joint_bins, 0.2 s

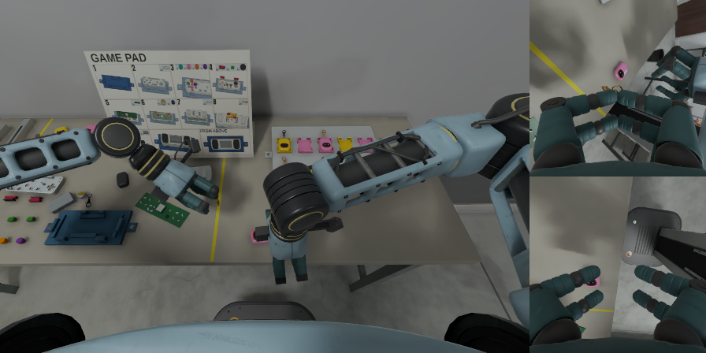R joints 87 27 -99 134 81 -85 -79, 253 -41 848, -1 1 -100, -99 -12 0, 38, tips 19 -27 111, 19 27 111, -19 27 111, -19 -27 111. L joints 81 67 -98 120 124 -58 93, 338 105 873, -25 -66 -70, -44 -57 69, 0, tips 18 6 108, 19 -8 108, -19 -6 109, -19 7 109. Torso joints 630. Base. Head 0 56. Camera 117 -6 1319, 56 0 -83, 0 -100 0

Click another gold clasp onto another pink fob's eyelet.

128 129 128 131 127 128 130 87 128 128 128 128 128 128 128 128 128 128 128 128 129 128 128 131 126 129 131 0 128 128 128 128 128 128 128 128 128 128 128 128 128 150 151 127 128 128
